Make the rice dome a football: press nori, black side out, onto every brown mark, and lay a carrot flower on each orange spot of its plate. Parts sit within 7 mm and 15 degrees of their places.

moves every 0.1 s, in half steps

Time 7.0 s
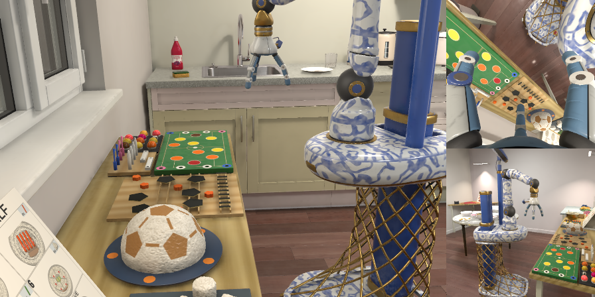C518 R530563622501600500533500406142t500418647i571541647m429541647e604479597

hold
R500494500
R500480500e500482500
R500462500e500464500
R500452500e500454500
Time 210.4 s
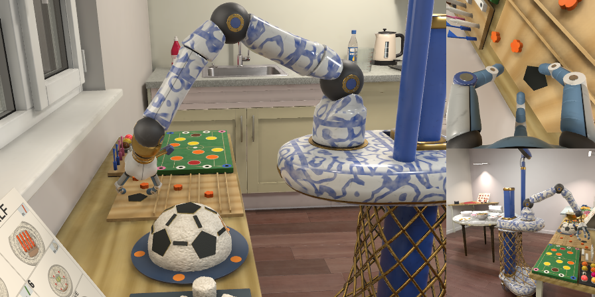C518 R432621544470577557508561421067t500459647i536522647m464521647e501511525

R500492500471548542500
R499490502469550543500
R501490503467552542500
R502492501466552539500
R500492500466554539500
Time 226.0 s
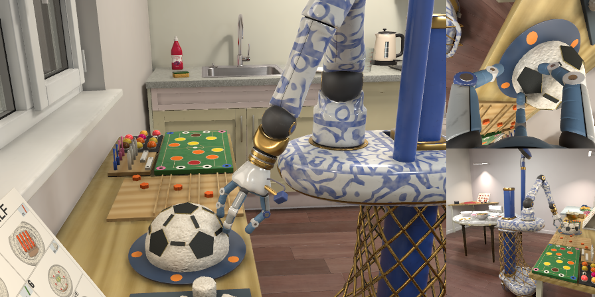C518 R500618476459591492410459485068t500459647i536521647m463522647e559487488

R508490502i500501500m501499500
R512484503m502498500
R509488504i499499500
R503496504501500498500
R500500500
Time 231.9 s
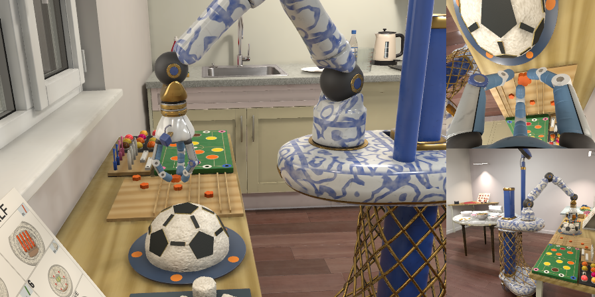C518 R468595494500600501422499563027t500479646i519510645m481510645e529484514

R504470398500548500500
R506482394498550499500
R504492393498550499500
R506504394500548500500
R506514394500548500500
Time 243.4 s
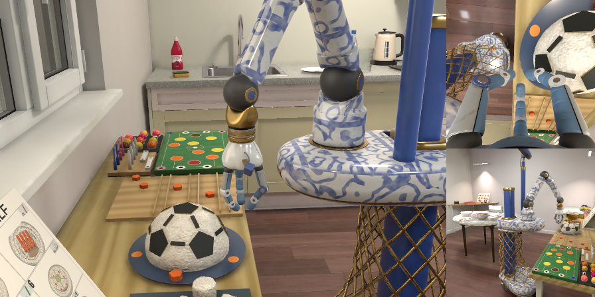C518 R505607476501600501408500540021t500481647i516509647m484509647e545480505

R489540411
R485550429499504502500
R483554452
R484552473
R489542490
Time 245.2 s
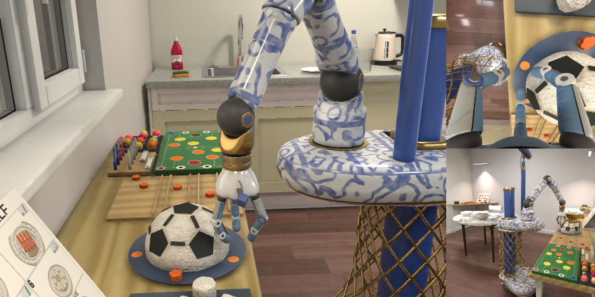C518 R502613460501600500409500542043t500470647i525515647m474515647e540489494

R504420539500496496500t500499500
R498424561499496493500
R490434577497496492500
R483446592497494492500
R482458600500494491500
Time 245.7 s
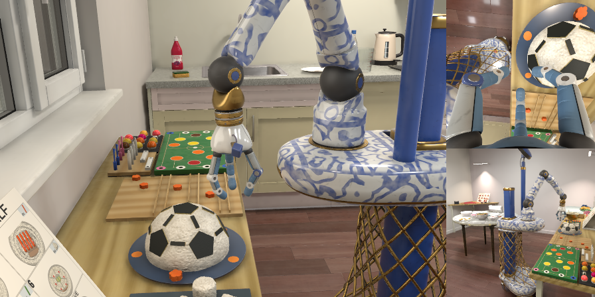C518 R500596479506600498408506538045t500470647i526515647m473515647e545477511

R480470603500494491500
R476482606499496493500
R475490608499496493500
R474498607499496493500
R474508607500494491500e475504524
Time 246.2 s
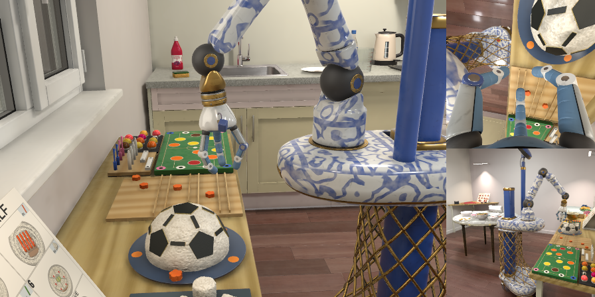C518 R495593506513599496407514534045t500470647i526515647m473515647e543473524

R474516607499494493500e466510519
R474526603499496493500
R474534601499496493500
R475548594499496493500
R479562585498494495500
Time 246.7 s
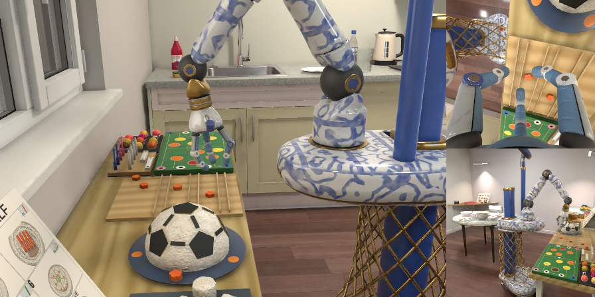C518 R489602532520598495407521530045t500470647i526515647m473515647e531478530

R483574569498494495500
R487578551498496495500
R492572531
R496562518
R499546506
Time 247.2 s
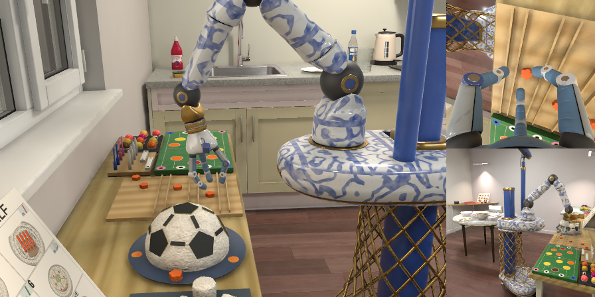C518 R486620542524597494407525527045t500470647i526515647m473515647e515490534

R499534502500500500500
hold
R500506500
hold
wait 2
R502498501
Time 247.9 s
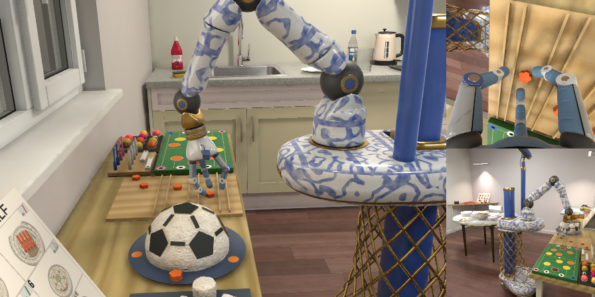C518 R486623542524597494407525527045t500470647i526515647m473515647e512493535

hold
hold
hold
R502498501500494500500
R502496501500488500500
R504498500500488500500
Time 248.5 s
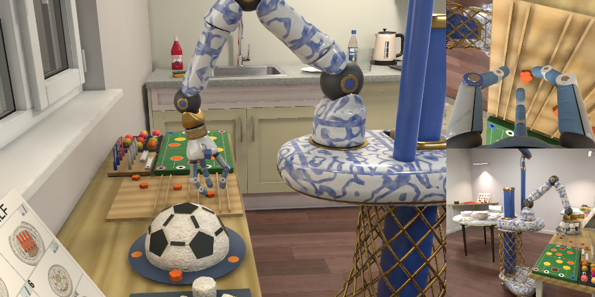C518 R487623542524597495406525523045t500470647i526515647m473515647e512492535

R504502500500488500500
hold
hold
hold
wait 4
R501512498t500506500i495497500m505497500
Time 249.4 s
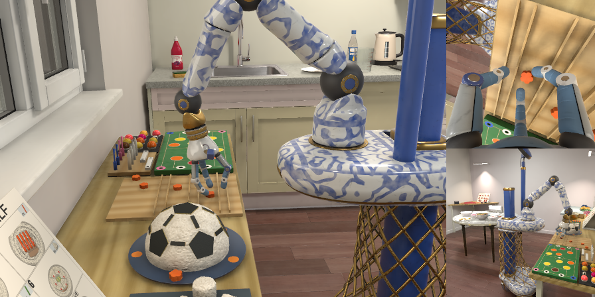C518 R487623542524597496405525518045t500470647i526515647m473515647e512492534

R501522498500498500500t500512500i490494500m510494500
R500518500t500503499i496497499m504498499
Rt500504498i494496498m506497498
R500500500t500501500i499499500m501500500
Rt500505500i495498499m505498499
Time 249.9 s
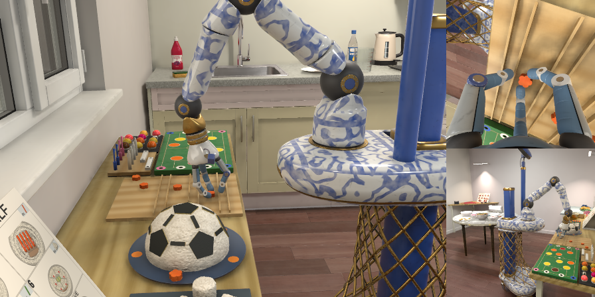C518 R487626542524597496405525517028t500478646i519510646m480511646e510494534

R500500500t500504500m504498499
hold
hold
hold
R500498500
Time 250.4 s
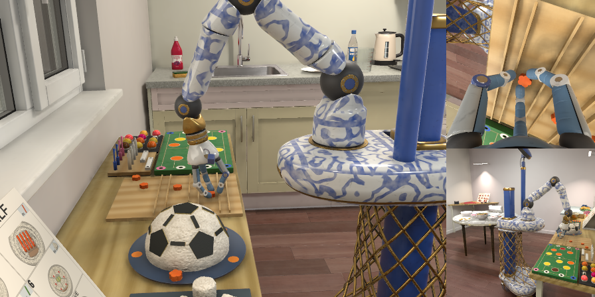C518 R487626542524597496405525517024t500482646i518510646m481510646e510494534

R500488500
R501472498
R503454495502500501500
R504440486501502503500
R507428470501504503500
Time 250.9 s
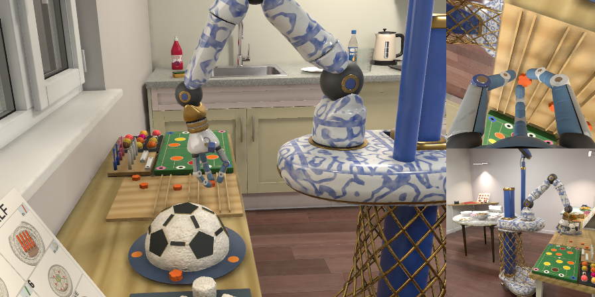C518 R488616540523597496404523518024t500482646i518510646m481510646e516488533

R512420457503506504500
R515422436504506506500
R520432421504508506500
R521446408502508505500
R525458401502508505500
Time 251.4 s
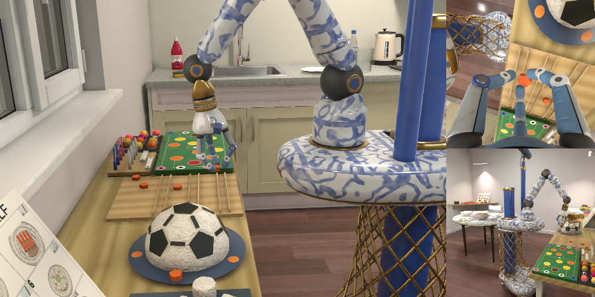C518 R492599521517599498405517525024t500482646i518510646m481510646e534477527

R525470397501508507500
R526478395501508507500
R526488395502508505500
R524496394502508505500
R522504393501508507500
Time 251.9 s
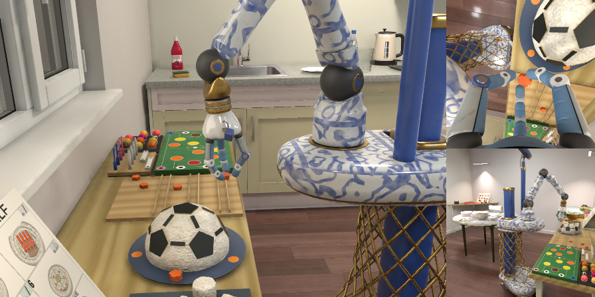C518 R498595494511599500406510532024t500482646i518510646m481510646e543474519

R522512393501508507500
R522522393499508506500
R519534399499508506500
R516548406500508509500e502534430
R513560417500508509500e499542427
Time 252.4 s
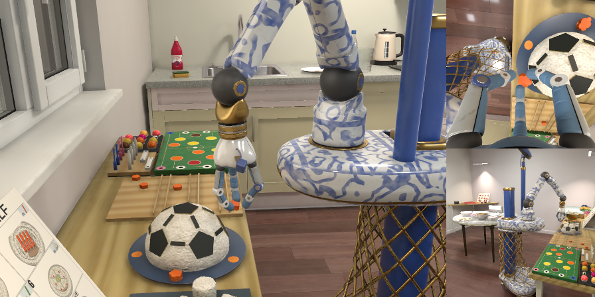C518 R503603467504600501408503539024t500482646i518510646m481510646e544480504

R505572434499508506500
R498578453499506506500
R495574473
R494564490498502504500
R491548500
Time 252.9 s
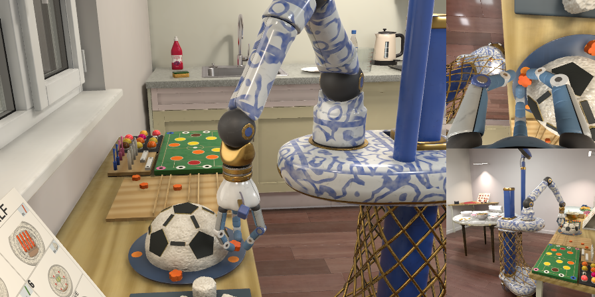C518 R502622459500600501410500543024t500482646i518510646m481510646e540493490

R492532503
R497516501
hold
hold
R499500502
hold
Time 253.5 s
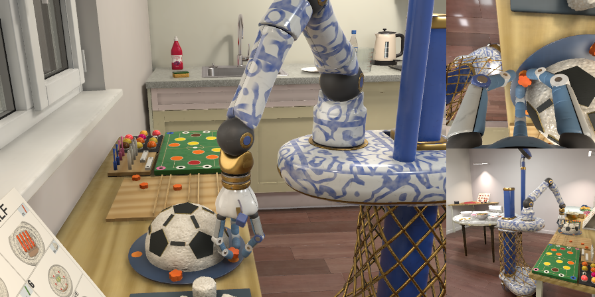C518 R501625459500600501410500543024t500482646i518510646m481510646e538495488

hold
hold
R500504500
R500510500
R500512500
R500510500
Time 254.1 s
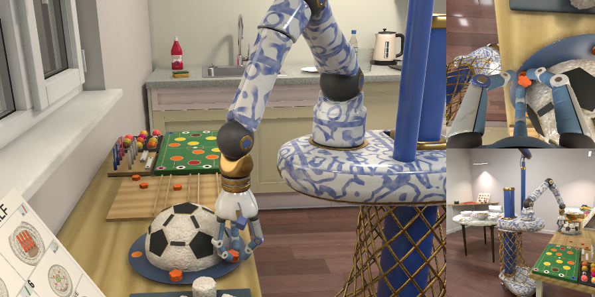C518 R501626459500600501410500543024t500482646i518510646m481510646e537497488

R500508500
R500506500
hold
Ri497499499
hold
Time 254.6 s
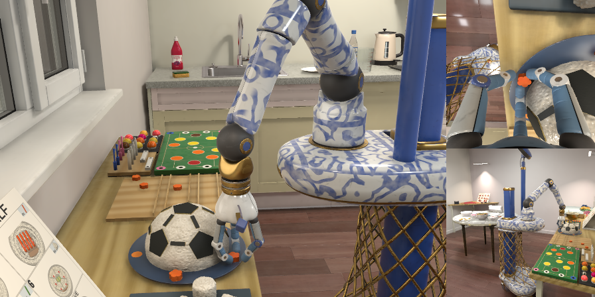C518 R501628459500600501410500543024t500482646i518509646m481510646e537497487

hold
hold
Rt500498500i498500499m502500499
Rt500493500i503503500m498502500
Rt500488501i508506501m493505501
Rt500489501i509507501m492506501
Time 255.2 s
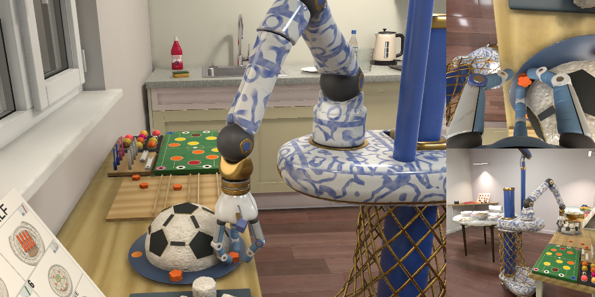C518 R501628459500600501410500543029t500478646i519510646m480511646e537497487

hold
Rt500497500
hold
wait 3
R500498500
R500494500
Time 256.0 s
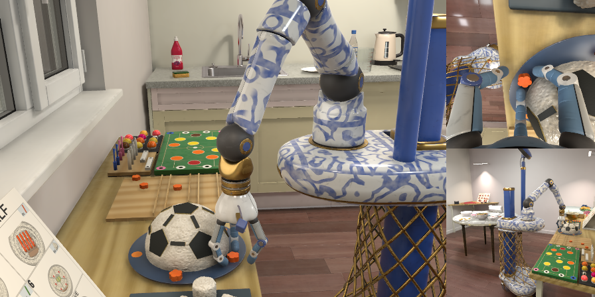C518 R501628459500600501410500543047t500468647i528516647m473516647e537497487

R502486501
R502478501
R504464502500502500500
R506450507500508500500
R501436516501518503500
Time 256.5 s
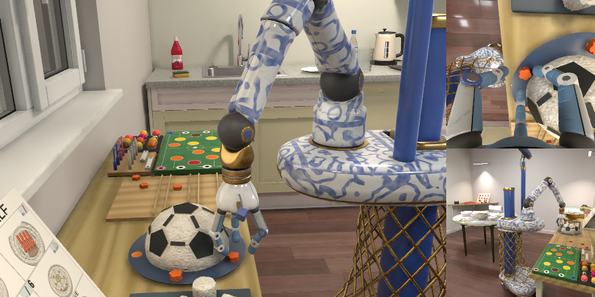C518 R502620459500600500411500545047t500468647i528516647m473516647e540492490

R494426532501532503500
R486424549498546504500
R477430567497558505500
R469440580497566505500
R465452588497568505500
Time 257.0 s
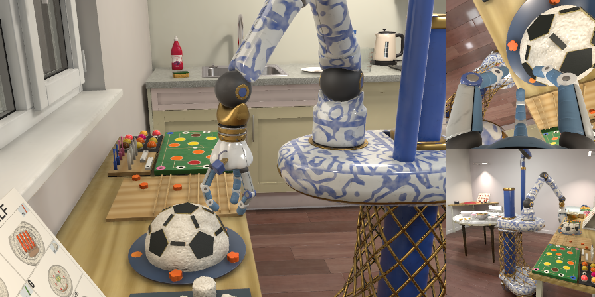C518 R497602473495600499437498578048t500468647i528516647m473516647e548480502

R461462592497568505500
R457470595497568505500
R456476597496566505500
R454484598496566505500
R454490598495566506500
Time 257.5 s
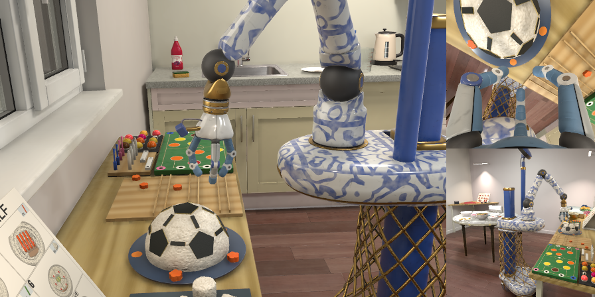C518 R487595498491600499493500600048t500468647i528516647m473516647e549475511

R454494598493568506500
R454498598493568506500
R454502598491566505500
R454508598490566506500
R454514598490566506500
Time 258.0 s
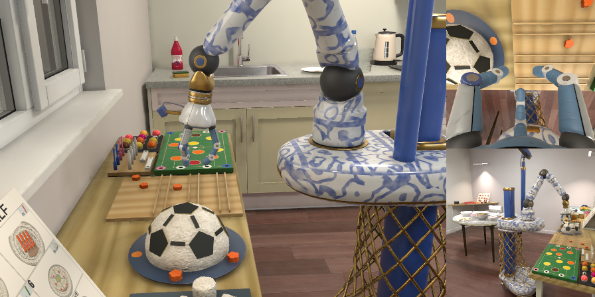C518 R475595523485599498551509585048t500468647i528516647m473516647e542476516

R455522596490566506500
R455528594488566506500
R457538590487566505500
R460548585486566507500
R465560574488560506500
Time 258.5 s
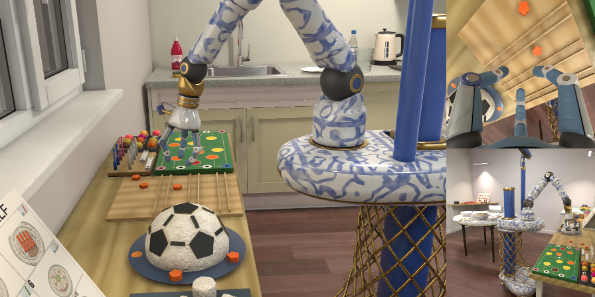C518 R463603547480598498590519540048t500468647i528516647m473516647e526483522

R472568560488550506500
R480570542491536505500
R489566523495522502500
R496554509497510501500
R498538504499504502500
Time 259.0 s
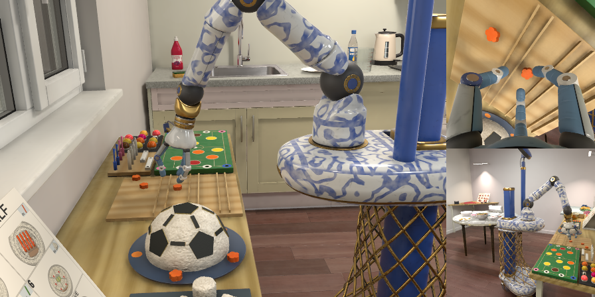C518 R459620557477597498597523511048t500468647i528516647m473516647e512494529

R499522502
Re495506497
R501502498
hold
hold
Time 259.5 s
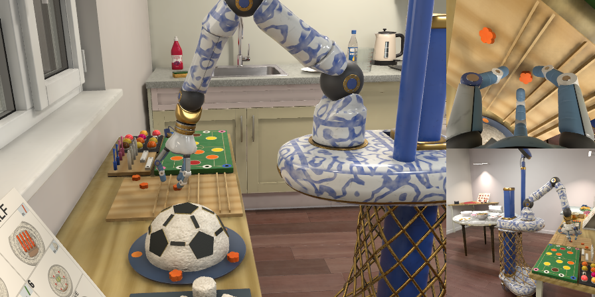C518 R459623557476597498597524510048t500468647i528516647m473516647e510495530

hold
hold
hold
R498512499t500506500i495497500m505497500
R499522497500502500500t500511500i490494500m510494500
R499518497t500512500i489494500m510494500
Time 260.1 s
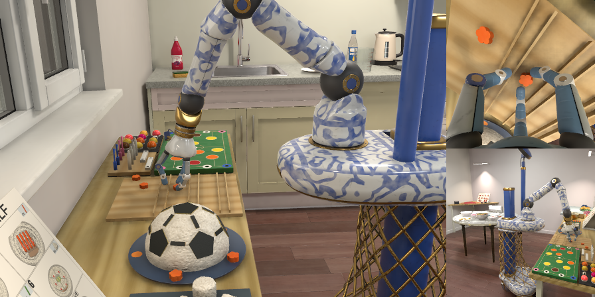C518 R458626556476597498597524509033t500476647i522513647m479512647e509497530

R500506500t500504499i495497498m505497498
Rt500501500i499499500m501499500
Rt500502500i496498499m504498499
Rt500504499i494497498m506497498
Ri494497498
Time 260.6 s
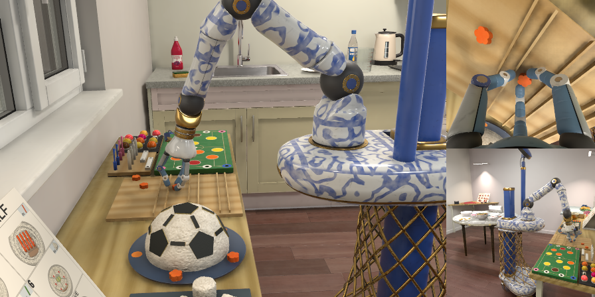C518 R458626556476597498597524509024t500482646i519509647m481509646e509497531

hold
hold
hold
R503488499
R504476495502498501500
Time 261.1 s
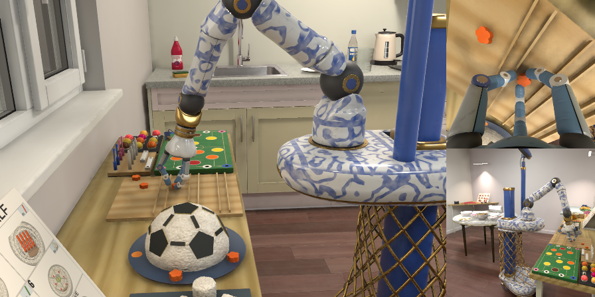C518 R459625556476597498597524509022t500483645i518508646m482509646e509497530

R510464485504486500500
R514458476507470499500
R518460471511452496500
R519466469515440496500
R520472467515434496500
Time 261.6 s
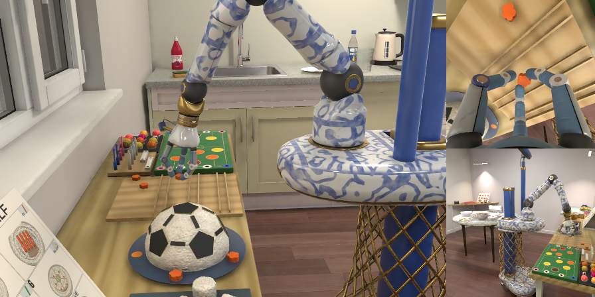C518 R463615550478598499587520546022t500483645i518508646m482509646e517489526

R521476466515432496500
R523480465515430496500
R524482463515428496500
R522484462512428497500
R522486462512430497500
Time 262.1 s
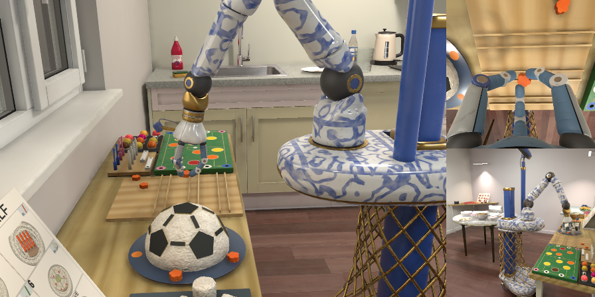C518 R468611541482598499547510588022t500483645i518508646m482509646e524484524

R524488463513430495500
R523488460513428495500
R523492460511428496500
R525494461511430496500
R525494461511430496500
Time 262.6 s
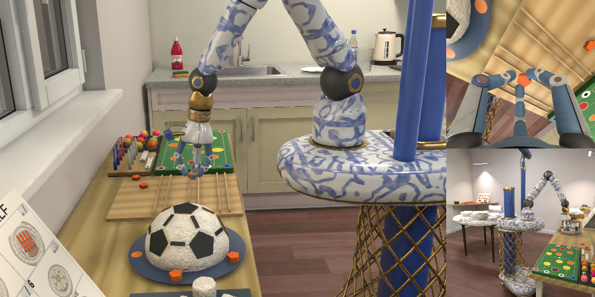C518 R475608530486599500479498598022t500483645i518508646m482509646e530480523

R524496458509428495500
R523498460509428495500
R525500461509428495500
R526502459509428495500
R523504460507430494500
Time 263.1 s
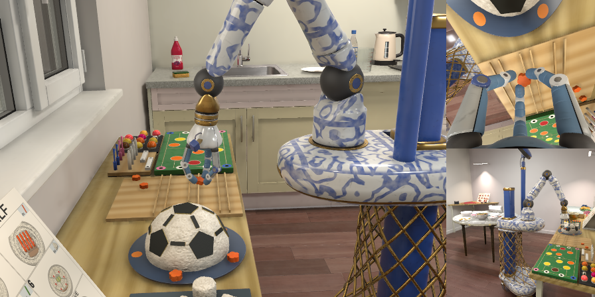C518 R482608520490600500424493564022t500483645i518508646m482509646e533478522

R523504460506430496500
R523506460506428496500
R523508460504428495500
R522512462505428494500
R522514462504428495500
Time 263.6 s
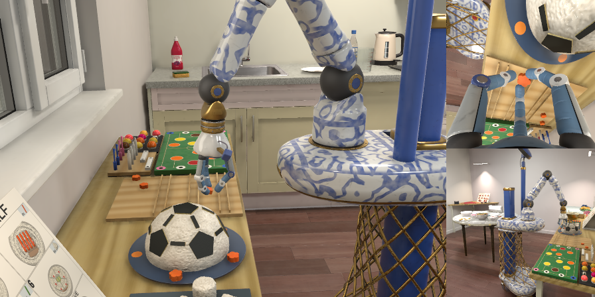C518 R487611509495600501400495504022t500483645i518508646m482509646e533479521

R523514460504428495500
R522518462503430495500
R520520463503430495500
R518524467500432496500
R518528467500438496500
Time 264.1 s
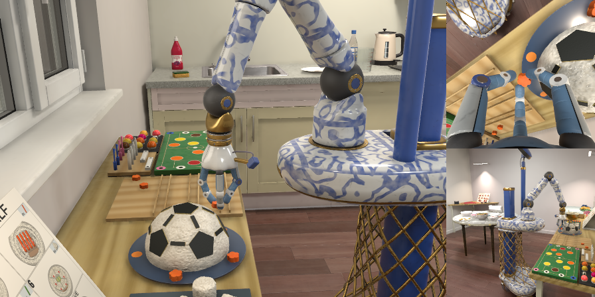C518 R492615501498600501414499449022t500483645i518508646m482509646e529482519

R515534467500450496500
R512538470501464498500
R506534478500480500500
R503526488
R500516496
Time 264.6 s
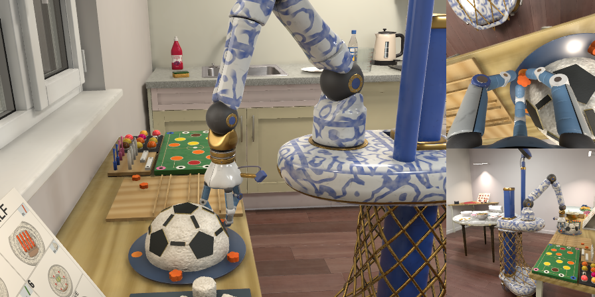C518 R495624494500600501432501427022t500483645i518508646m482509646e524488514

R500506500
hold
hold
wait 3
R500504500
R500508500
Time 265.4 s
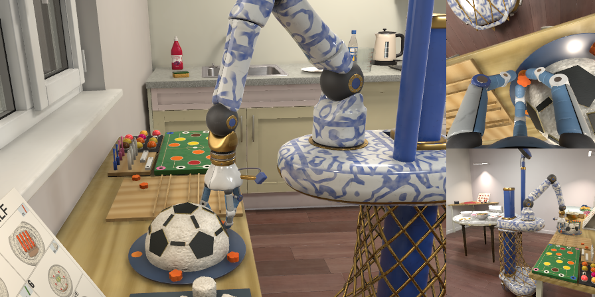C518 R495625494500600501431500427022t500483645i518508646m482509646e523488514

R500510500
R500510500
R500508500
R500506500
hold
